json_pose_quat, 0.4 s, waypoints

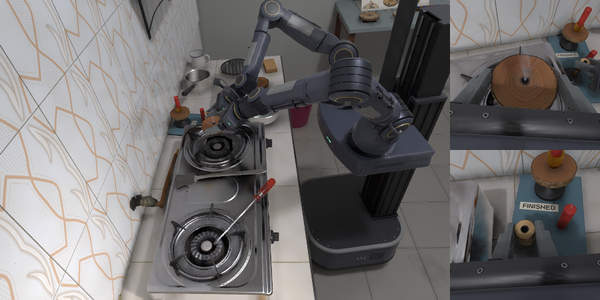R 638 -158 101, 76 -11 -64, -14 -99 1, 27. L 609 48 215, 72 -39 -57, -47 -88 1, 92. Base. Camera 569 955 932, 1 -73 -69, -99 8 -11
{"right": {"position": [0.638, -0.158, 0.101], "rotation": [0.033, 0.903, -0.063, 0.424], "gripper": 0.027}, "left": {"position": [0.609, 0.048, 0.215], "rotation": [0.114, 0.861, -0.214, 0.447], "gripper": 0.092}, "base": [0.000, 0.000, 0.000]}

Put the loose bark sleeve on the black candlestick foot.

{"right": {"position": [0.638, -0.159, 0.069], "rotation": [0.033, 0.903, -0.064, 0.424], "gripper": 0.000}, "left": {"gripper": 0.082}}
